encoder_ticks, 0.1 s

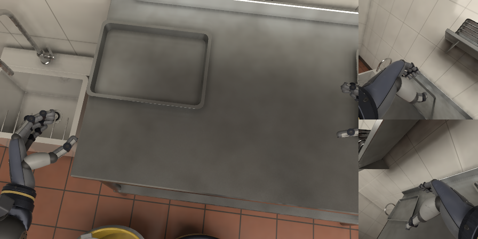R joints 24 38 -1 102 88 -55 37, 588 -218 1185, 11 95 -30, 99 -9 10, 96, tips 15 -12 123, 21 106 124, 4 106 125, -13 107 122, -28 104 102. L joints -6 36 50 140 57 -71 78, 437 402 1262, 76 -57 -31, -62 -78 -9, 56, tips 15 -11 124, 21 -82 126, 4 -82 125, -12 -83 122, -27 -85 109. Torso joints 794. Camera 274 135 1916, 31 4 -95, 13 -99 0
2324,2483,2034,3204,3046,1424,2473,96,15,-12,123,21,106,124,4,106,125,-13,107,122,-28,104,102,1976,2463,2622,3636,2700,1244,2936,56,15,-11,124,21,-82,126,4,-82,125,-12,-83,122,-27,-85,109,794

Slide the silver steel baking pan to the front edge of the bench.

2324,2483,2035,3204,3047,1423,2473,96,15,-12,123,21,106,124,4,106,125,-13,107,122,-28,104,102,1995,2472,2479,3603,2578,1320,2876,36,15,-21,124,21,-70,126,4,-70,125,-12,-71,122,-27,-73,109,794
